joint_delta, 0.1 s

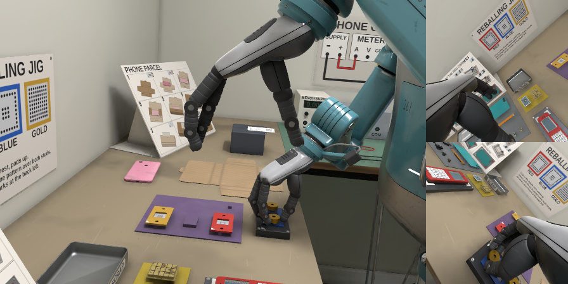R joints 29 7 -60 117 -5 -98 49, 385 19 37, -1 1 -100, 98 20 0, 21, tips 15 29 124, 23 63 125, 6 66 125. L joints 62 51 -29 121 58 -107 44, 476 282 260, -8 0 -100, -100 0 8, 96, tips 15 12 123, 21 -106 124, 4 -106 125. Torso joints 310. Base. Camera 511 730 374, 1 -96 -26, -100 -3 7

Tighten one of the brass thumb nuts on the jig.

R500500500500500500500496t500502500i500495500m500501500
